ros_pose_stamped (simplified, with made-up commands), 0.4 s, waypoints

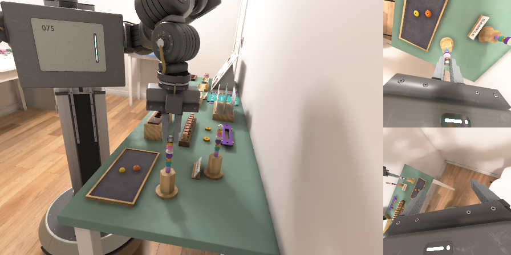R 415 -338 340, 63 29 -72, 14 -95 -27, 110. L 614 211 166, 0 0 -100, 26 96 0, 14. Base. Camera 1043 57 407, -82 39 -42, 39 91 9
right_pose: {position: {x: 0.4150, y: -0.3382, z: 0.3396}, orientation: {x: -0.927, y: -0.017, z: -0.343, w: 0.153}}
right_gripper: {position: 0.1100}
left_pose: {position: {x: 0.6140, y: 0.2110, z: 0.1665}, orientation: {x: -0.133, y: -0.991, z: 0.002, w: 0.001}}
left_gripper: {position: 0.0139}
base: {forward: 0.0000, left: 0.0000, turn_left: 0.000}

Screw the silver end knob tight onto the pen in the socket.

left_pose: {position: {x: 0.6135, y: 0.2106, z: 0.1662}, orientation: {x: -0.444, y: -0.896, z: 0.002, w: 0.002}}
left_gripper: {position: 0.0000}
base: {forward: -0.0001, left: 0.0000, turn_left: 0.000}
